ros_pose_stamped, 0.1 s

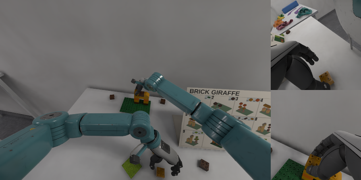R 654 13 113, 8 44 -90, 99 -15 2, 25, tips 13 26 124, 20 66 125, 4 67 125. L 260 -100 71, -24 4 -97, 15 99 0, 62, tips 15 -8 124, 21 -85 126, 4 -85 126. Base. Head 2 42. Camera 151 3 573, 74 3 -67, 4 -100 0
right_pose: {position: {x: 0.6543, y: 0.0127, z: 0.1131}, orientation: {x: -0.736, y: -0.638, z: -0.178, w: 0.142}}
right_gripper: {position: 0.0253}
right_thumb: {thumb_x: 0.0129, thumb_y: 0.0258, thumb_z: 0.1238}
right_index: {index_x: 0.0196, index_y: 0.0656, index_z: 0.1254}
right_middle: {middle_x: 0.0040, middle_y: 0.0667, middle_z: 0.1253}
left_pose: {position: {x: 0.2597, y: -0.0997, z: 0.0710}, orientation: {x: -0.075, y: -0.990, z: -0.010, w: 0.121}}
left_gripper: {position: 0.0616}
left_thumb: {thumb_x: 0.0150, thumb_y: -0.0082, thumb_z: 0.1244}
left_index: {index_x: 0.0212, index_y: -0.0848, index_z: 0.1256}
left_middle: {middle_x: 0.0038, middle_y: -0.0849, middle_z: 0.1256}
base: {forward: 0.0000, left: 0.0000, turn_left: 0.000}
head: {pan: 0.036, tilt: 0.731}

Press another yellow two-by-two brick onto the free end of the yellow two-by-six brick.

right_pose: {position: {x: 0.6543, y: 0.0116, z: 0.1071}, orientation: {x: -0.736, y: -0.638, z: -0.178, w: 0.142}}
right_gripper: {position: 0.0108}
right_thumb: {thumb_x: 0.0169, thumb_y: 0.0578, thumb_z: 0.1118}
right_index: {index_x: 0.0197, index_y: 0.0431, index_z: 0.1173}
right_middle: {middle_x: 0.0042, middle_y: 0.0547, middle_z: 0.1208}
left_pose: {position: {x: 0.2598, y: -0.0997, z: 0.0709}, orientation: {x: -0.075, y: -0.990, z: -0.011, w: 0.121}}
left_gripper: {position: 0.0622}
left_thumb: {thumb_x: 0.0151, thumb_y: -0.0081, thumb_z: 0.1243}
left_index: {index_x: 0.0211, index_y: -0.0850, index_z: 0.1256}
left_middle: {middle_x: 0.0038, middle_y: -0.0845, middle_z: 0.1256}
head: {pan: 0.037, tilt: 0.731}
